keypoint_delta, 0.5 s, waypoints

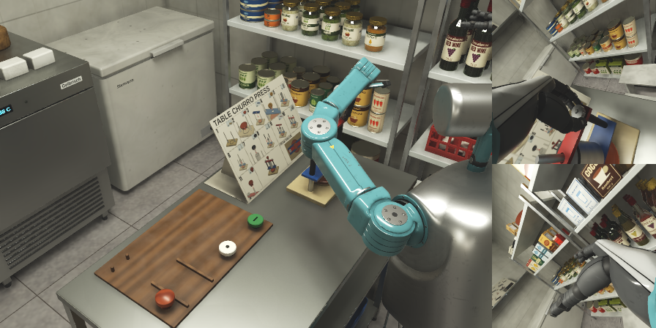R 651 444 1319, -81 -3 58, 58 2 81, 96, tips 15 -12 123, 21 106 124, 4 106 125. L 314 757 1318, 0 100 0, 37 0 -93, 27, tips 15 -25 125, 24 -67 126, 6 -68 126. Base. Camera 991, 0 59 81, 100 0 0

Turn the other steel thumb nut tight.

R500500500500500500500500500 L500500500491500519510500481t503469489i498516495m499516494 B500500500
